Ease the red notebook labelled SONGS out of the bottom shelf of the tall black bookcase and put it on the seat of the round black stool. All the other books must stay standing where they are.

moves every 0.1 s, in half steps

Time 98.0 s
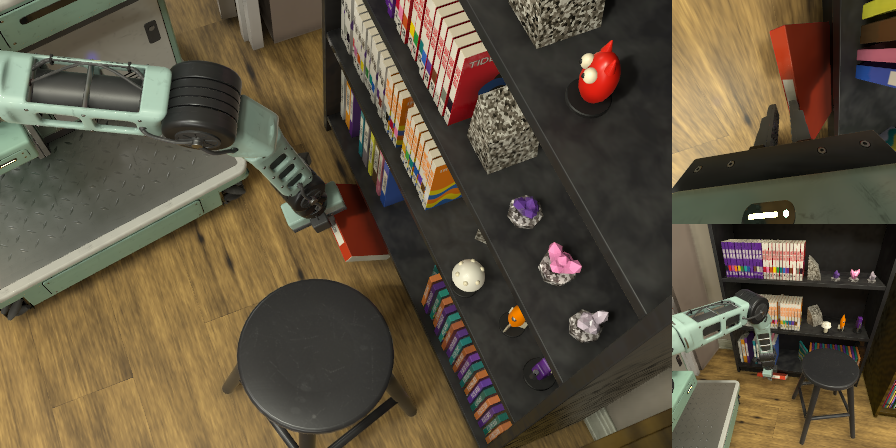C567 R495878410520597509590478537017e454741395

R524506510
R522508509
hold
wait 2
R521510508501500494500
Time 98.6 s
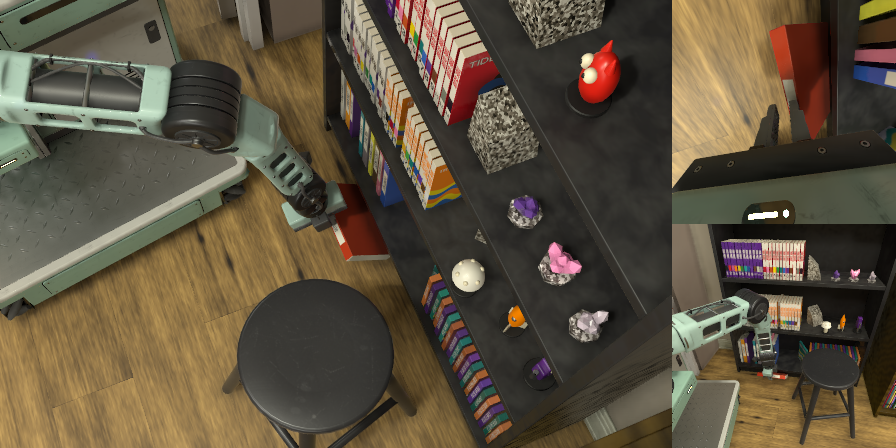C567 R496877410521597509590477537017e454741396

R521512508504500490500
R521512508505500489500
R521512508504500486500
R521512508505500484500
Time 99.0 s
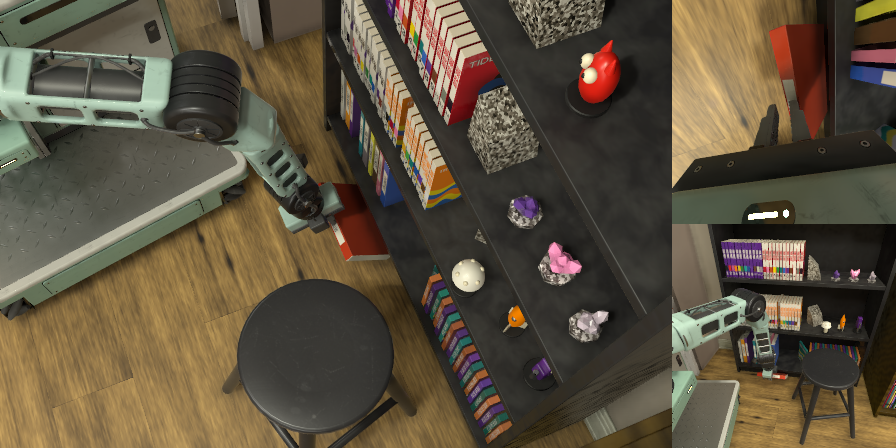C567 R496878410527596511588471537017e454740399

R519514507506500483500
R519514507506500483500
R519514507508502484500
R519512507508502484500
